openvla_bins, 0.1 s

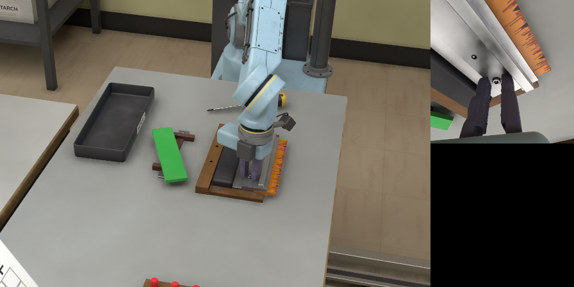R 76 61 1439, -3 82 57, 82 34 -46, 14. Camera 903, 3 -82 -57

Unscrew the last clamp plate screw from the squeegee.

127 129 127 127 163 154 51
